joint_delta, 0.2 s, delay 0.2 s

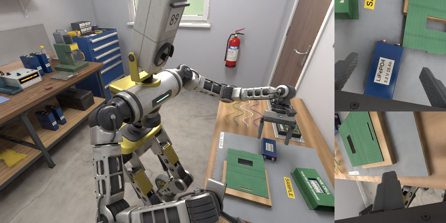R joints 34 30 -20 104 -97 97 -147, 433 -109 90, -2 71 -70, 17 -69 -70, 0. L joints 48 43 -25 86 -103 101 -50, 509 271 96, 12 -43 -89, -96 -28 0, 97. Torso joints 324. Base. Camera 508 -459 646, -52 64 -56, 79 62 -2

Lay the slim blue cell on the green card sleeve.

R510501473493490496456500 L504503483488484506471500 B500500500
